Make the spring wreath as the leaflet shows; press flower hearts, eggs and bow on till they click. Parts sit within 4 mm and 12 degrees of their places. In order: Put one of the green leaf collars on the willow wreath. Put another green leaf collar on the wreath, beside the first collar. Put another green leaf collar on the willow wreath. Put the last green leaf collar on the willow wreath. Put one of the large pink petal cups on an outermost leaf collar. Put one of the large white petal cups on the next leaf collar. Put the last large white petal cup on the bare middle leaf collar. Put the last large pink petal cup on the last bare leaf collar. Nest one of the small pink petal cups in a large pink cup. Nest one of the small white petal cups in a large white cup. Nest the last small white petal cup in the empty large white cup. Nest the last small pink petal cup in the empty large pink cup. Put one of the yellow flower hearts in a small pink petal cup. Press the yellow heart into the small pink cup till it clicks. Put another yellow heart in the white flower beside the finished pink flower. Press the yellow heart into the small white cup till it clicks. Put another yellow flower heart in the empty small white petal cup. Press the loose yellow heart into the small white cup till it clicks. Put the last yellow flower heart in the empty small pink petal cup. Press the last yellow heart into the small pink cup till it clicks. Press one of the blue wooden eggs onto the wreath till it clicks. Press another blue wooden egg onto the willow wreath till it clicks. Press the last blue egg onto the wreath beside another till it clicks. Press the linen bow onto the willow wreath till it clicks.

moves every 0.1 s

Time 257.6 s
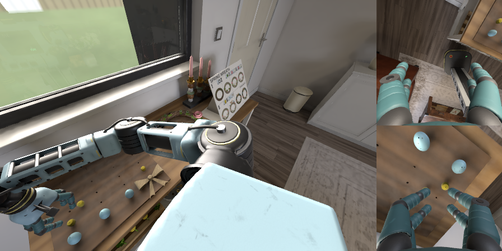C545 R398626271502600500476501403032t519476631i519524631m481524631r481476631e463575313 L405575186500600500539500592112t519566631i519434631m481434631r481566631e435545121 E433545

R490506487
R496503495
hold
hold
R501500501
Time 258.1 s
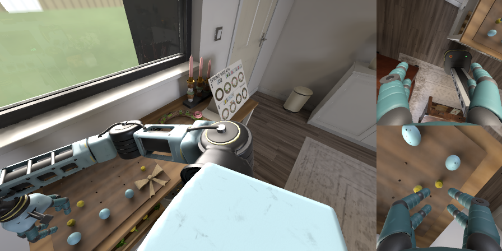C545 R395627269500600500476500403032t519476631i519524631m481524631r481476631e461575308 L405575186500600500539500592112t519566631i519434631m481434631r481566631e434545121 E433545

hold
R501504501
R501512501
R501521501
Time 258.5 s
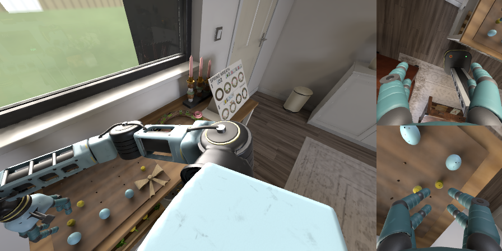C545 R395629269501600500476500403032t519476631i519524631m481524631r481476631e461575308 L405575186500600500539500592112t519566631i519434631m481434631r481566631e434545121 E433545

R501527501
R501526501
R501522501
R502514501
